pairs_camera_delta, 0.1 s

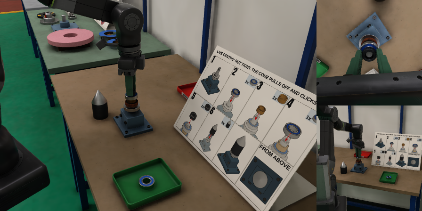R -87 -51 976, 0 86 51, 13 -51 85, 28. Base. Camera 595, 0 -86 -51

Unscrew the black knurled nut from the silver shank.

position x=+0 y=+0 z=+0 rotation rx=+0.0 ry=-0.2 rz=+0.0 grip=+14 | base forward=+0 left=+0 turn_left=+0.0
